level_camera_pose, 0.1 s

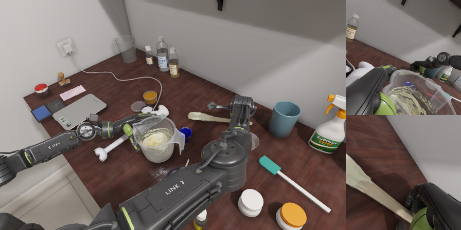R 218 652 603, 7 100 -1, 26 -1 97, 20, tips 17 22 106, 17 71 107, 7 43 74, -10 40 66, -22 39 60. L -129 557 487, 84 38 -39, -46 13 -88, 96, tips 15 27 114, 21 -122 114, 4 -122 115, -12 -122 112, -29 -119 91. Camera 648, -6 69 72, 100 8 0
R554663401507600499526499597020t500500500i500500500m500500500r500500500l500500500 L468639372584538461454513412096t500500500i500500500m500500500r500500500l500500500

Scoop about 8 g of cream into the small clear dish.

Rt500501500i499500502r500501499 Lt500501500r500499500l500501500
